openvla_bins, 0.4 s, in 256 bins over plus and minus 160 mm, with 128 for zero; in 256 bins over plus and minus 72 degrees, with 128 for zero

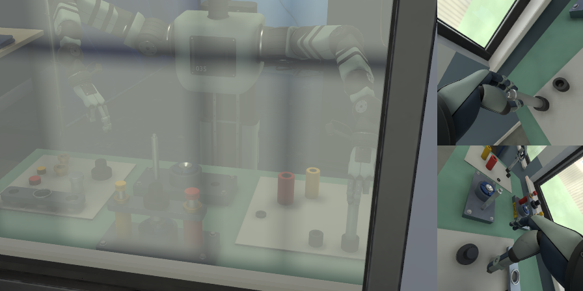R -335 -60 1749, 1 91 42, 65 32 -69, 81, tips 13 -11 103, 20 89 104, 5 90 105, -8 34 55. L 308 118 1434, 1 91 42, 24 -41 88, 18, tips 13 -22 105, 20 -52 105, 5 -52 106, -9 -34 51. Base. Camera 844, -1 -91 -42

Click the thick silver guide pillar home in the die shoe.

128 128 128 128 128 128 255 128 128 128 128 128 128 128 128 128 128 128 128 128 119 124 128 128 128 9 128 126 127 128 129 127 128 129 127 128 127 126 128 128 128
